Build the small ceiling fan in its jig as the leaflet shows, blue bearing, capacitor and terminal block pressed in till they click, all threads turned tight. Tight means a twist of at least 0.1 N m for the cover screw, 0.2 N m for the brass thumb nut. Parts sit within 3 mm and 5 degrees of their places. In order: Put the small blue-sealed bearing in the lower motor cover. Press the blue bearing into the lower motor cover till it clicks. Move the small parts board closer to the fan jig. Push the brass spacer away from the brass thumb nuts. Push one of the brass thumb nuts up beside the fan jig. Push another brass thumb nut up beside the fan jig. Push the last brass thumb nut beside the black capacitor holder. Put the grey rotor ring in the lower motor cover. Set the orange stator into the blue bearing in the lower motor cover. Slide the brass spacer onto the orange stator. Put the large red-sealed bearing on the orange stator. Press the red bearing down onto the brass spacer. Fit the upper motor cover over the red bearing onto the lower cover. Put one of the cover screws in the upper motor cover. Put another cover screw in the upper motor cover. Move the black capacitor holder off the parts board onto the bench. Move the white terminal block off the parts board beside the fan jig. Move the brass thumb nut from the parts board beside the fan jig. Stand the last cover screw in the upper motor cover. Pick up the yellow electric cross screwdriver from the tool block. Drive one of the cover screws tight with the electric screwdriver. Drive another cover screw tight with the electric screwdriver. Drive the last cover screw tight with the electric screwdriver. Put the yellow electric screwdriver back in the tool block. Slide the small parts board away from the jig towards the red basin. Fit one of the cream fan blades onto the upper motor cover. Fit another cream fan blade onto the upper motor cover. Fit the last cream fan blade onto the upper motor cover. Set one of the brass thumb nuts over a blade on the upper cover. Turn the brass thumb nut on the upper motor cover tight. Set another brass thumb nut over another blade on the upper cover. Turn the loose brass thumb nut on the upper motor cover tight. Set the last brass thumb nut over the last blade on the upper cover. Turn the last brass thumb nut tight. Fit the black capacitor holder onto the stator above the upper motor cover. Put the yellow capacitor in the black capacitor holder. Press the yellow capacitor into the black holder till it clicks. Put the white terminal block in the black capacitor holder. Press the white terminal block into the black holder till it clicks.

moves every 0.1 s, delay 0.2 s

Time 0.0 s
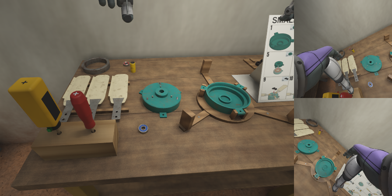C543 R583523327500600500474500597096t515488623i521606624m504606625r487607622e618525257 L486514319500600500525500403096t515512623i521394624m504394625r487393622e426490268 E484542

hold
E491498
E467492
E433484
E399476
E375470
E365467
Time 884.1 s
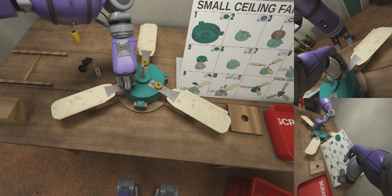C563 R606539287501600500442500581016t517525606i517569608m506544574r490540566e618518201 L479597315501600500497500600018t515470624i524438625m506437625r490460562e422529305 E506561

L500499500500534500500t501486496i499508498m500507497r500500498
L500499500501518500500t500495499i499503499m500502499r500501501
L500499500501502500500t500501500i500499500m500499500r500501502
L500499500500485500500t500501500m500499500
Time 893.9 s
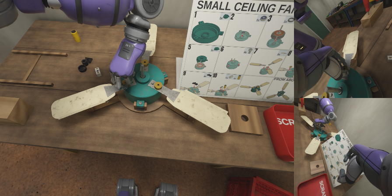C563 R606539287501600500441500581016t517525606i517569608m506544574r490540566e618518201 L480596315501600499554500584011t517463622i524437625m505438625r490457556e432527308 E506561

L499503500500500500500
hold
hold
L499503501500498500500t501480491i497514494m501511494
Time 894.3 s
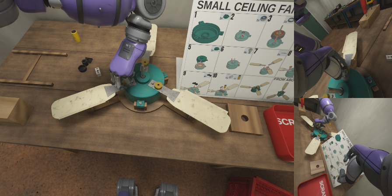C563 R606539287501600500441500581016t517525606i517569608m506544574r490540566e618518201 L480596315501600500555500583010t517463623i524438626m505439625r490457556e433527308 E506561

L499502501500494500500t500487495i498509496m501507496r500501502
L499502501500485500500t498501500i499500499m501498499r500501505
L499502502500475500500t498511502i501492501m501492500r501504507e487504497
L499502501499463500500t499513502i501490502m501491501r500502507
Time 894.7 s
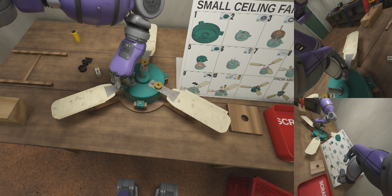C563 R606539287501600500442500581016t517525606i517569608m506544574r490540566e618518201 L479596315500600500551500586009t517464623i523440624m505439625r490457557e432527308 E506561

L500503500499456500500t500515502i501490501r500501505e473503492
L499502500500452500500t500512501i500496500m500497500
L499500500500451500500t500503500i500499500e462500485
L499500500500452499500t500498500i500501500m500501500
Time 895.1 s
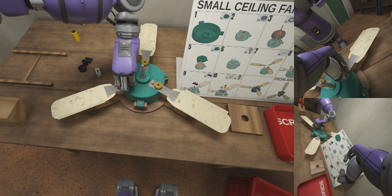C563 R606539286501600500442500581016t517525606i517569608m506544574r490540566e618518201 L479596315500600500500500600032t515477624i524430626m506430626r490460565e425529306 E506561

L500500500500453499500t500494500i500503500m500503500e464498482
L500500500499460499500t500489500i500506500m500505500
L500499500499468499500t500494500m500505500
L500500499t500495500i500506500m500505500
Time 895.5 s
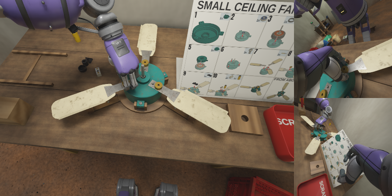C563 R606539287501600500442500581016t517525606i517569608m506544574r490540566e618518201 L479597315500600500437500578029t515475625i524431625m506432625r490460566e410529300 E506561

L500501500500497500500t500501500i500506500m500505500
L500502500500503500500t501493498i499503499m500503498
L500502500500505500500t502481494i498507497m500508496r500500498
L499501501500509500500t504470488i498512495m499512494r500500497
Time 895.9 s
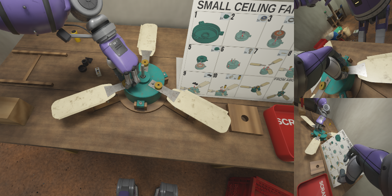C563 R606539287501600500442500581016t517525606i517569608m506544574r490540566e618518201 L479596315500600499424501565020t515472625i524437626m506436626r490460566e403528296 E506561

L500501500500514500500t504469487i498514495m499513494
L500501500500520500500i498515495m499514494r500500497e516499510
L501501500500525500500t503472488r500500497
L501501499500527500500t501472488
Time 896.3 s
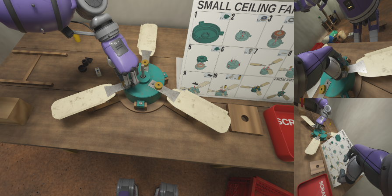C563 R606539287501600500442500581016t517525606i517569608m506544574r490540566e618518201 L479597315501600500435501576016t516468624i524437625m505437624r490460563e406529298 E506561

L500501499500528500500i497516494r500499497
L499501499500529500500t496472489m501511495e522499510
L499501499500529500500
L499501499500529501500t493473489i497518494r500499498
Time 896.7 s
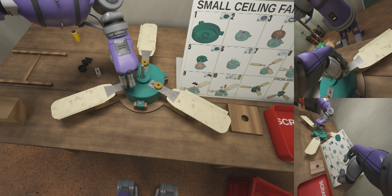C563 R606539286501600500442500581016t517525606i517569608m506544574r490540566e618518201 L479597315501600500467501594015t522467623i524435626m504439624r490459559e414529302 E506561

L498501499500528501500
L498501499500528501500t489474488r500499498e519497506
L497501499500529500500
L497502499500529500500t495476490i498518494m501511495r500499499
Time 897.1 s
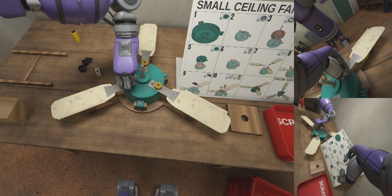C563 R606539287501600500441500581016t517525606i517569608m506544574r490540566e618518201 L480596315501600500506500600014t524466623i523434626m505440624r490458557e423529306 E506561

L497503500500528501500e516498504
L497503500500525501500t495476490i498518494m501511494
L496503501499519501500
L495503502499511501500t492480491i498517494m501507495
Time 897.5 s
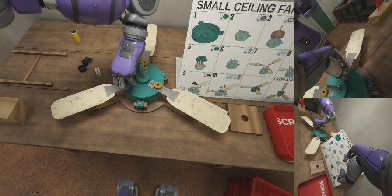C563 R606539287501600500442500581016t517525606i517569608m506544574r490540566e618518201 L480596315501600500544499590009t527462622i523435626m505442624r490457556e430528308 E506561

L495503502t490483493i498515495m501505496
Lt489485495i499514496m501504497
L496503502500501500500t489487495i499513496m501503497
Lt489488496m501503498
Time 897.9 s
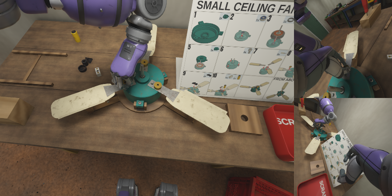C562 R606540287501600500441500581016t517525606i517569608m506544574r490540566e618518201 L480596315501600500555500584008t529462622i523435626m505444624r490457556e433528308 E506561

Lt489489496i498512496m501502498
Lt492490497
L496502502499499501500t491495498i499509497m501499499r500501502
L496501502499495501500t490506501i500502499m501492501r500501505
L496501502500486500500t490513502i501496500m501489502r500504508
L498502502500476500500t489513502i501494500m501490501r500502508e487501497
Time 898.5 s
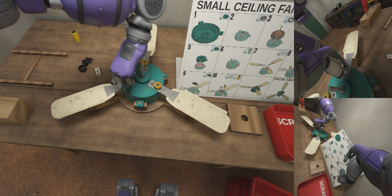C562 R606539287501600500442500581016t517525606i517569608m506544574r490540566e618518201 L480596315501600500554500584009t528462622i523435625m505442624r490457556e433528308 E506561

L500502500500465500500t490513502i500494501m501494501
L500500500500457500500t495506500i500498500e474502493
L499500500500454499500t499501500
L499500500500452499500i500501500e462501485
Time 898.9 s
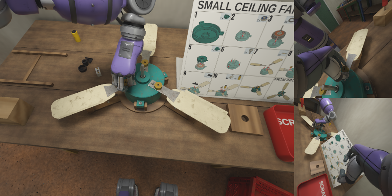C563 R606539286501600500442500581016t517525606i517569608m506544574r490540566e618518201 L479596315500600500524500597030t515475624i524431625m506431625r490460565e428528307 E506561

L499500500500451499500t501498500
L499499500499453500500t501497500i500502500m500503500e463497481
L499500499499460500500t501492500i500505500m500505500
L500500500500470499500t501491500i500505500m500506500
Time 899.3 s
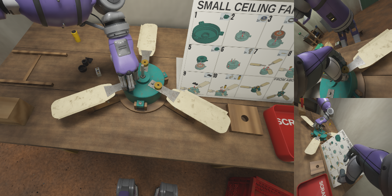C563 R606539287501600500442500581016t517525606i517569608m506544574r490540566e618518201 L479597315500600500458500591031t514476624i524431625m507430625r490460566e413529302 E506561

L500501500500485499500t500496500i500505500m500506500
L500502500500497500500t500502500i500505500m500505500
L500502499500503500500t501495498i500503499m499503498
L500502500500505500500t502482494i499507497m499507496r500500498
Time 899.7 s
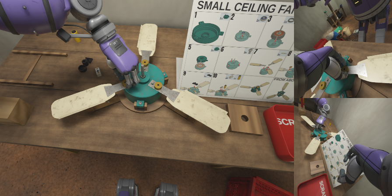C563 R606539287501600500442500581016t517525606i517569608m506544574r490540566e618518201 L479597315501600500423501564020t515471625i524435626m507436626r490460566e403529296 E506561

L500501500500509500500t503470489i498511496m499511494r500500497
L500500500500515500500t504469487i498513495m500513494
L501500500500521500500t503470488r500500497e516499510
L501501499500525500500i498514495r500500497
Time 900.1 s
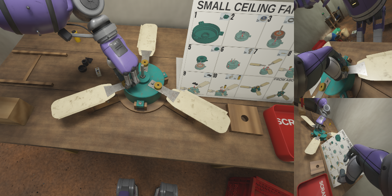C563 R606539287501600500442500581016t517525606i517569608m506544574r490540566e618518201 L479597315500600500428500569017t515470624i524437625m506438625r490460564e405529297 E506561

L500501499500527500500t499472489i497515495
L499501498500528500500t496472489r500499497
L499501498500529501500e524498511
L498501498499529501500t494472489i498517494m500510496r500499497
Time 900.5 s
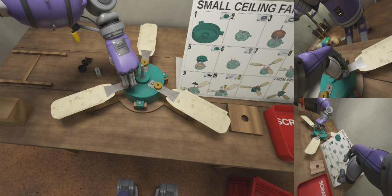C563 R606539286501600500442500581016t517525606i517569608m506544574r490540566e618518201 L479597315501600500453500589016t522468624i524435625m506439624r490460561e412529301 E506561

L497501498499529501500
L497501498499529500500t493474489i498519493r500499498
L496502498500529501500t492478491i498518494m501506496e518498506
L496504499500528501500t500478491i498512497m500510495r500499499e519497506
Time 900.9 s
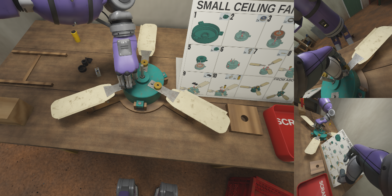C563 R606540287501600500441500581016t517525606i517569608m506544574r490540566e618518201 L480596315501600500491500600013t521466623i524434626m505442625r490459557e421529305 E506561

L496504500500529501500t500477490i499513496e518497505
L496505501500528501500t500477490i499513496e514499503
L495505501500524501500t498480491i499511496m500506496e513499503
L495505502500519501500t497484494i500509497m500502498
